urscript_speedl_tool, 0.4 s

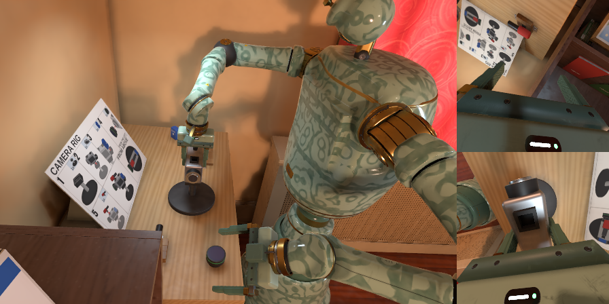R -40 567 743, 1 100 -1, -100 1 -5, 56. L 56 539 368, -82 52 24, -4 37 -93, 110. Base. Camera 734, 7 57 82, 99 -13 0

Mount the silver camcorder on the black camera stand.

speedl(in_tool([0.000, 0.001, 0.009, 0.00, 0.00, 0.00]), a=5) # right
rq_move(149) # right
speedl(in_tool([0.000, 0.000, 0.000, 0.00, 0.00, 0.00]), a=5) # left
rq_move(0) # left
set_base([0.000, 0.000, 0.000])
